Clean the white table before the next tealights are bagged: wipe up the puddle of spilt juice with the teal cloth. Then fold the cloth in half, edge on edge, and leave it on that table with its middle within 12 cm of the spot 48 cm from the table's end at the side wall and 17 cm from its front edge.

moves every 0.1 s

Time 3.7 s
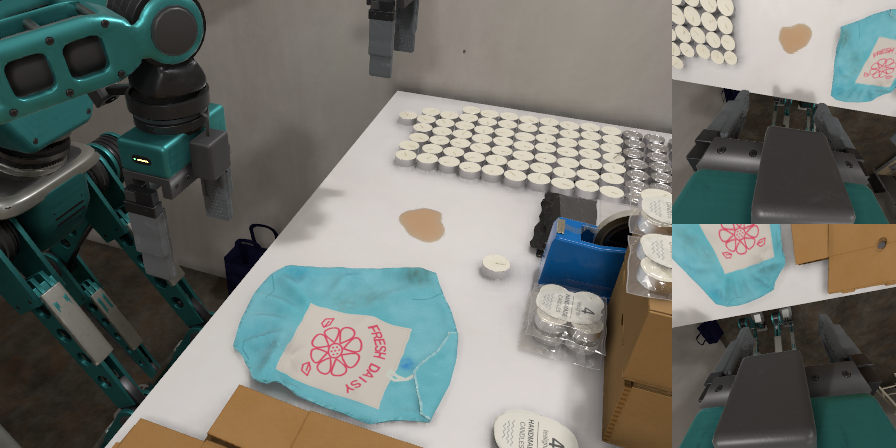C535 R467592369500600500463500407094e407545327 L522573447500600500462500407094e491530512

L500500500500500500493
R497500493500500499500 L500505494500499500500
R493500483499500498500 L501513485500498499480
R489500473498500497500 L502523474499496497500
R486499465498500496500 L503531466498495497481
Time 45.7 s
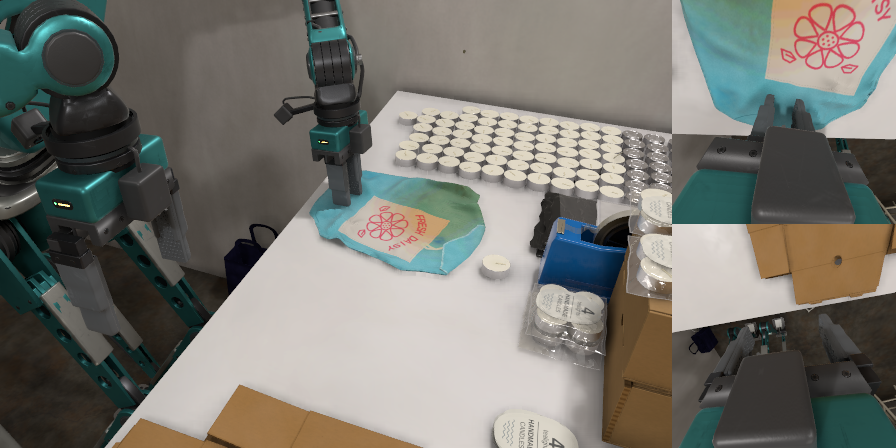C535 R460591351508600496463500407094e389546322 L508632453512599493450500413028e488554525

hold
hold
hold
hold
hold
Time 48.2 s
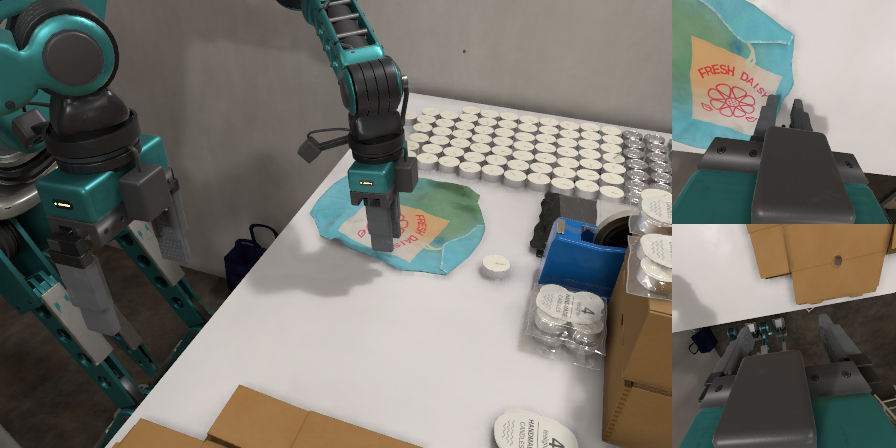C535 R460591351508600496462500407094e389545322 L521624413513599495463500407023e491554484

L501511502
L500515503500501500500
L500514502
L501512502
L500511502500501500500
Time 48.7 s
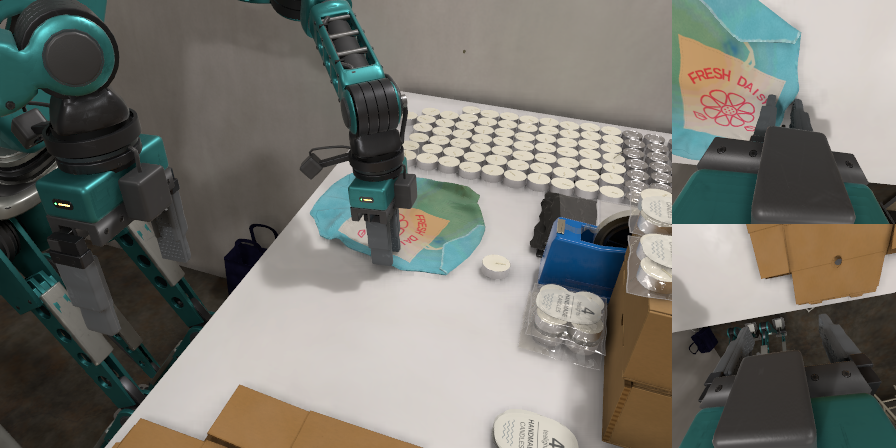C535 R460591351508600496463500407094e389545322 L521632415513599495462500407023e490558484

L500507501
L500504501500500501497
L500503501500500501496
L500503501500500500490
L500503500499500500490
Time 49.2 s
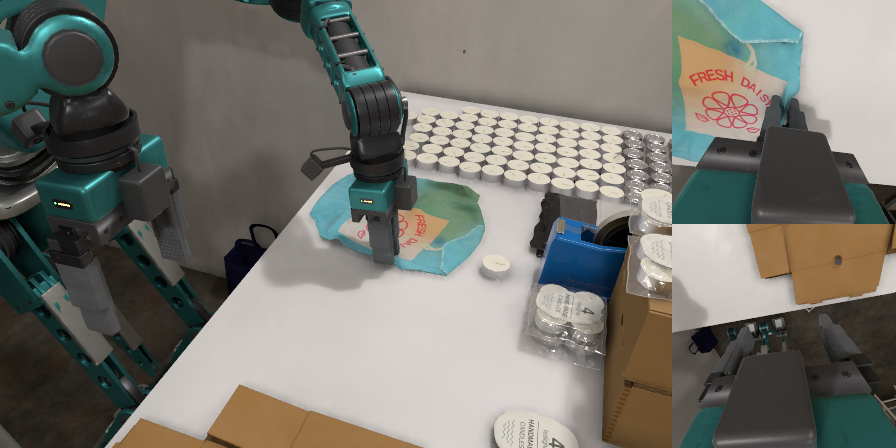C535 R460591351508600496463500407094e389545322 L521632415513599495461500408010e490558485

L500503499499500500493
L500503499500500500495
hold
hold
hold
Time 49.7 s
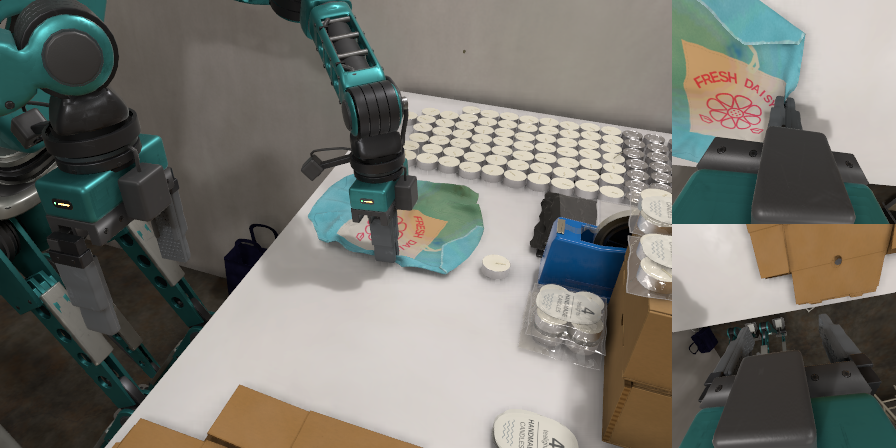C535 R460591351508600496463500407094e389545322 L521632415513599495461501408003e490558484

hold
hold
hold
hold
hold
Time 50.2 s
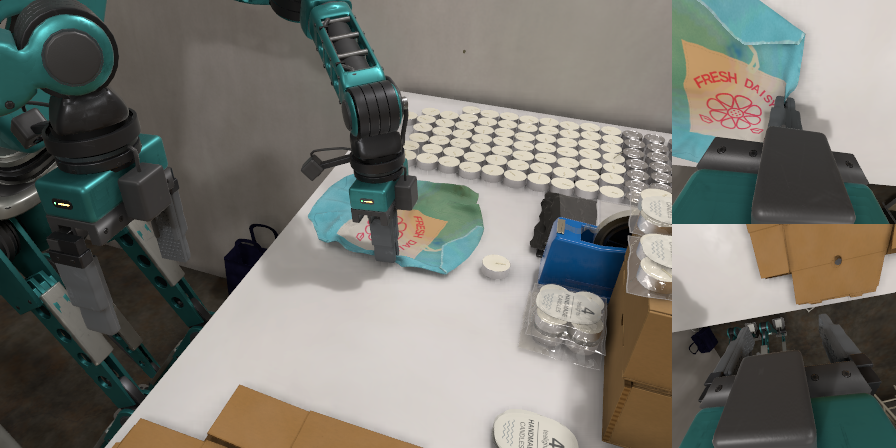C535 R460591351508600496463500407094e389545322 L521632415513599495461501408003e490558484

hold
hold
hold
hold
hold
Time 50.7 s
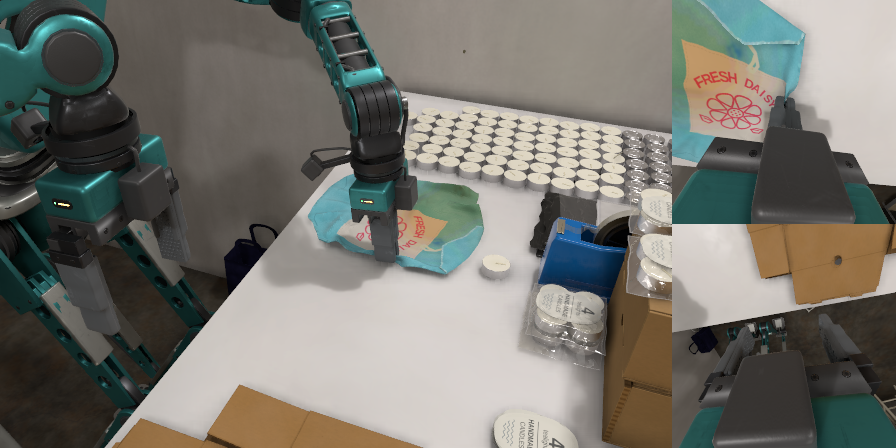C535 R460591351508600496463500407094e389545322 L521632415513599495461501408003e490558484

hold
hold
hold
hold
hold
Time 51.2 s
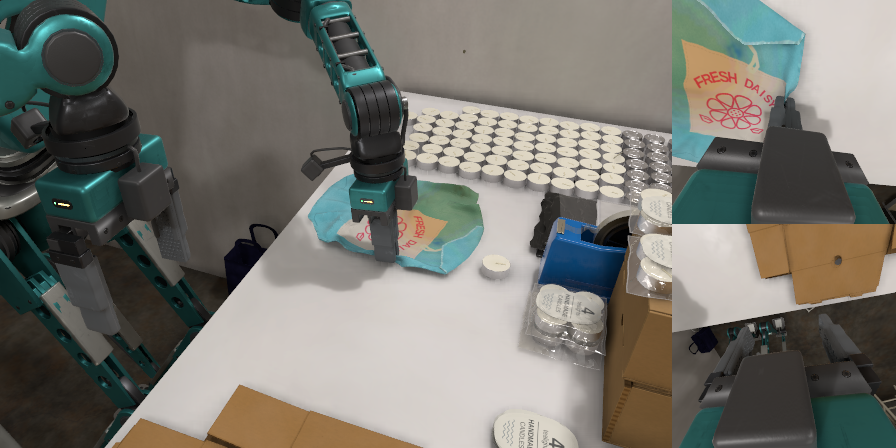C535 R460591351508600496463500407094e389545322 L521632415513599495461501408003e490558484

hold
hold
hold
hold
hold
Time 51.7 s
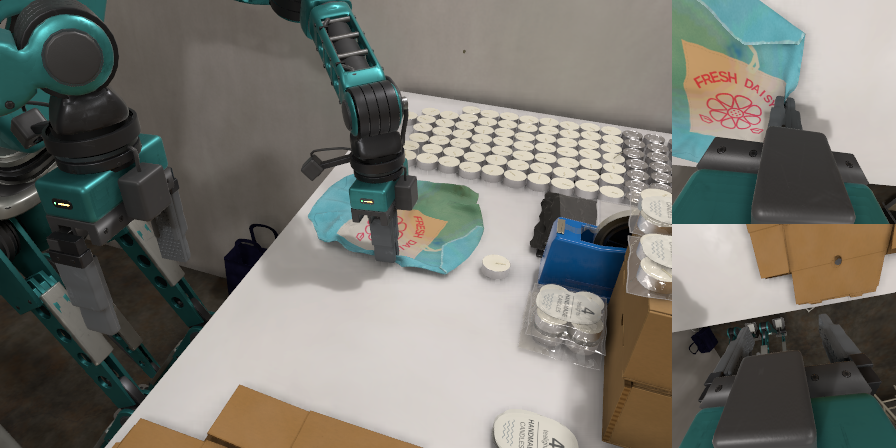C535 R460591351508600496463500407094e389545322 L521632415513599495461501408003e490558484

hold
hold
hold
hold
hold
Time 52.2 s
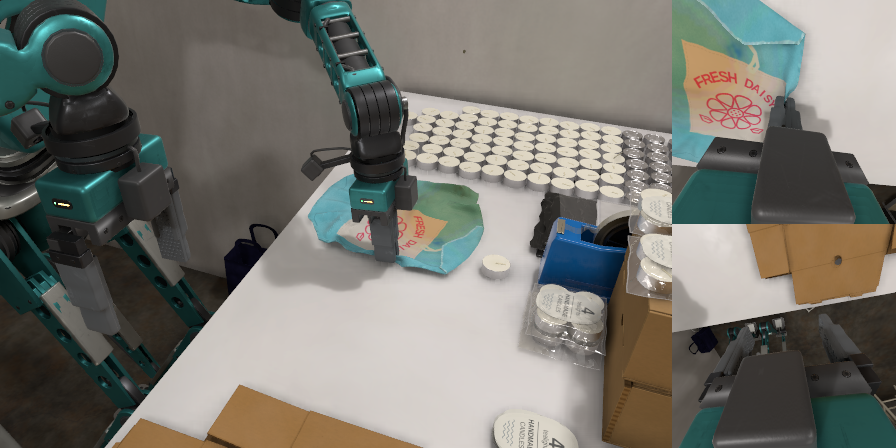C535 R460591351508600496463500407094e389545322 L521632415513599495461501408003e490558484

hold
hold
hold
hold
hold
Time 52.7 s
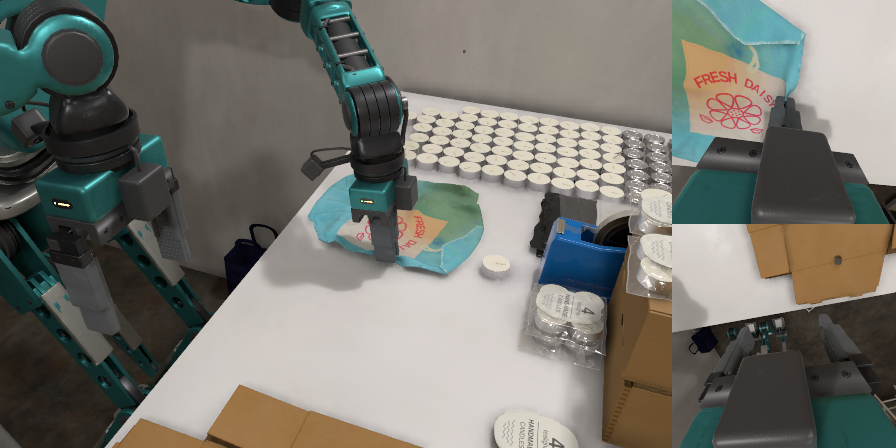C535 R460591351508600496463500407094e389545322 L521632415513599495461501408003e490558484

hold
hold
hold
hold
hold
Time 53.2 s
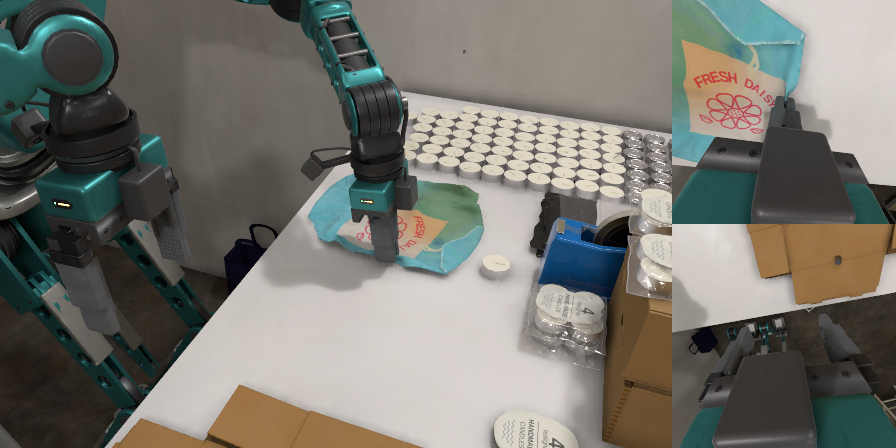C535 R460591351508600496463500407094e389545322 L521632415513599495461501408003e490558484

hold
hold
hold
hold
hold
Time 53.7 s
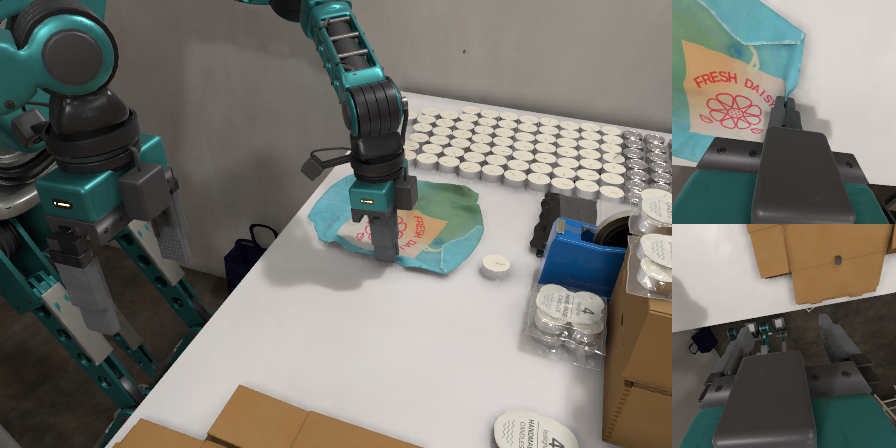C535 R460591351508600496463500407094e389545322 L521632415513599495461501408003e490558484

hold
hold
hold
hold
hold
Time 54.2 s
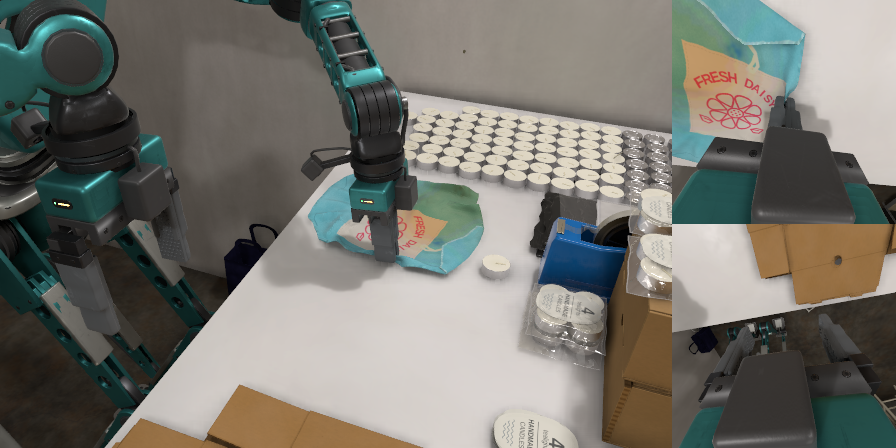C535 R460591351508600496463500407094e389545322 L521632415513599495461501408003e490558484

L497501494
L496498489500498500500
L495497486
L496498486499498500500
L496499487
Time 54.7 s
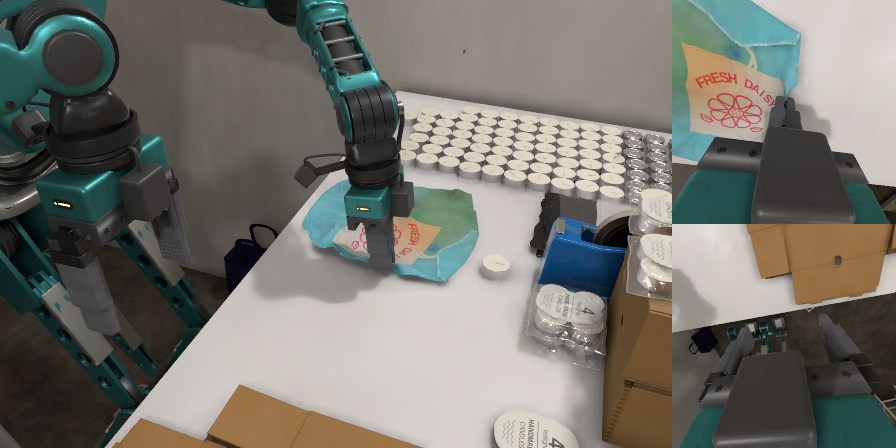C535 R460591351508600496463500407094e389545322 L519631409513599495464500407003e489558480

L496499489500499500500e497497489
hold
L500500498
hold
hold
